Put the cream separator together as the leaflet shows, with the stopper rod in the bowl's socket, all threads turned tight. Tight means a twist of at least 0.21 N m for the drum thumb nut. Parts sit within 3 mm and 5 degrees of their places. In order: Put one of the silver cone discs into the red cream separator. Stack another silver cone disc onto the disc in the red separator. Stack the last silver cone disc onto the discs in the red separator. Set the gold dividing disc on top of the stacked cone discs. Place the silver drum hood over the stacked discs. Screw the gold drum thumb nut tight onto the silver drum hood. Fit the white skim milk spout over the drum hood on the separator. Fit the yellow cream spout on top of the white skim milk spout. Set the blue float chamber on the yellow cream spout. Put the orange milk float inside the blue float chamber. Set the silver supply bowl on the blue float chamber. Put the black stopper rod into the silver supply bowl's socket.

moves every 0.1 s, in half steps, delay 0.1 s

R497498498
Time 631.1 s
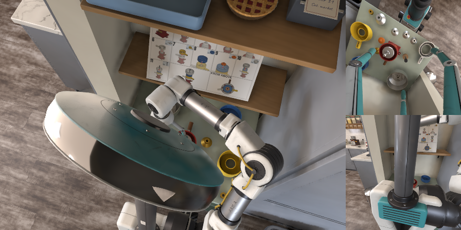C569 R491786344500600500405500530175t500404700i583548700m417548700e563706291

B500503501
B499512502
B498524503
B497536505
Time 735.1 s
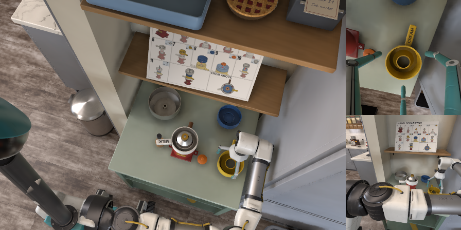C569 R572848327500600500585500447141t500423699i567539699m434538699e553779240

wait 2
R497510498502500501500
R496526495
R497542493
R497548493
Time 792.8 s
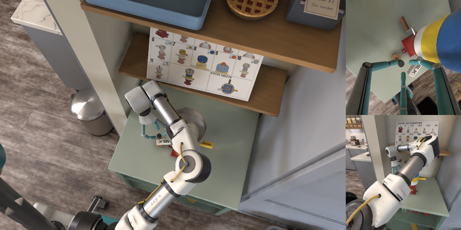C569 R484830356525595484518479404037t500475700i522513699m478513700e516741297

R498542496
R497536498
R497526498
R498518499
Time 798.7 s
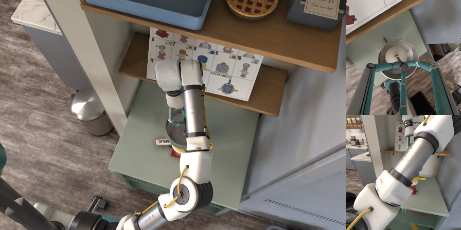C569 R514765348522596485518481404019t500485699i514509699m487508699e513715273

R497524498e522526507
R497526498e520524506
R497526498e517520504
R497520498
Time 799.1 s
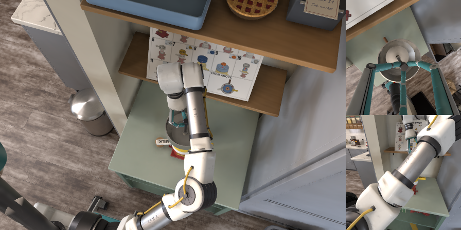C569 R514770348520597485519481404019t500485699i514509699m487508699e516719273

R497512501i482488492m520486491
hold
R497500498
hold
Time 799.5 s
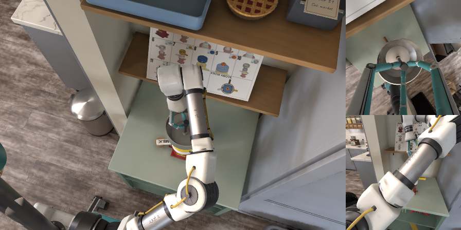C569 R514773348520597485519481404019t500485699i514509698m487507699e518720273

R497498498
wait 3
Rt500511497i486491495m515489494
R497496498t500504499i495497499m505496498
Rt500499500i501500500m499500500
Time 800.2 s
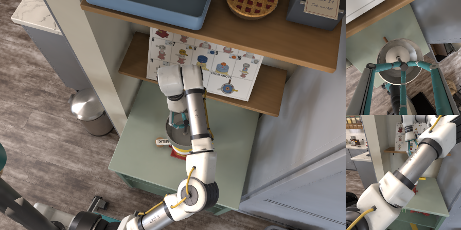C569 R514773348520597485519481404019t500485699i514509698m487507699e518720273

Ri501501500m499501500
Rt500499500i501501500m499501500
R497494498t500498500i502501500m499501500
R498482499t500494500i505502500m494503500
R498466499t500489500i510505500m490506500
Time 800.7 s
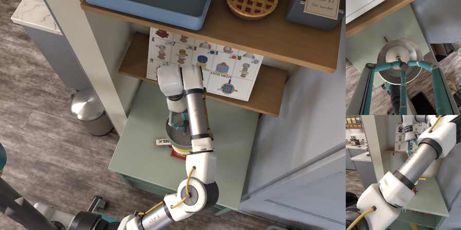C569 R514773348520597485519481404024t500482699i517510699m485509700e518720273

R497444498t500489500i509505500m490506500
R495426497
R494422498e467470509
R496430499e462466506
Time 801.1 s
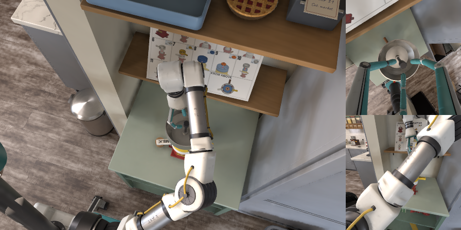C569 R514767348520597485519482404047t500470699i526515699m474515700e515718273

R497448498e466470504
R497464498e476480503
R498478499e486488503
R498486499e491494503
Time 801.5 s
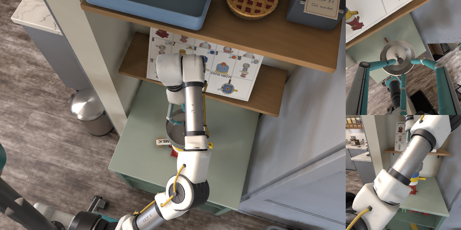C569 R513756348520597485519481404050t500469699i527516699m473516700e509713274

hold
hold
R497496498
hold
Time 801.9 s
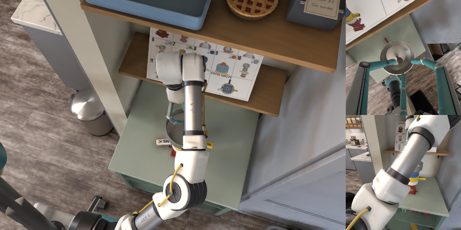C569 R514755348520597485519481404050t500469699i527516699m473516700e508711274

hold
hold
hold
hold
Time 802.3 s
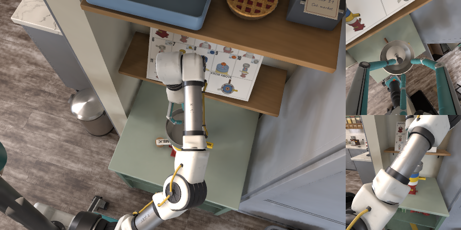C569 R514754348520597485519481404050t500469699i527516699m473516700e508711273

hold
hold
hold
hold
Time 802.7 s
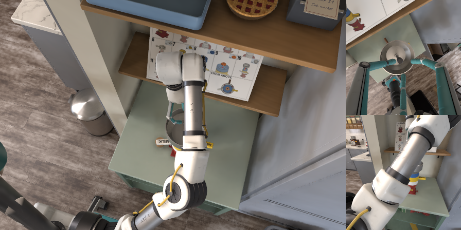C569 R514754348520597485519481404050t500469699i527516699m473516700e508711273

hold
hold
hold
hold
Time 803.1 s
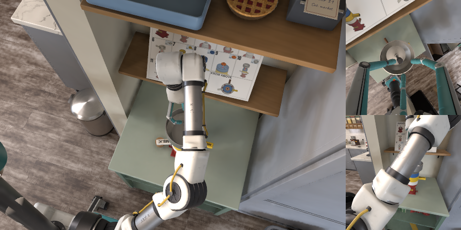C569 R514754348520597485519481404050t500469699i527516699m473516700e508711273

done
